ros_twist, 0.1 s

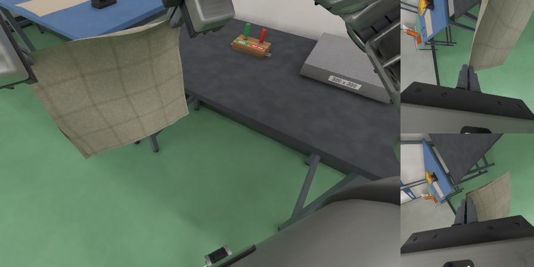R 443 -135 323, 74 9 -67, -66 -7 -74, 2. L 416 90 322, 73 10 -67, -67 -8 -74, 2. Base. Head -24 52. Camera 107 -31 455, 56 -25 -79, -41 -91 0

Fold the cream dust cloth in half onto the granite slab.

right_twist: {linear: {x: 0.000, y: 0.000, z: 0.000}, angular: {x: 0.00, y: 0.00, z: 0.00}}
right_gripper: {position: 0.000}
left_twist: {linear: {x: 0.000, y: 0.000, z: 0.000}, angular: {x: 0.00, y: 0.00, z: 0.00}}
left_gripper: {position: 0.000}
cmd_vel: {linear: {x: 0.000, y: 0.000}, angular: {z: 0.00}}
head: {pan: 0.00, tilt: 0.00}
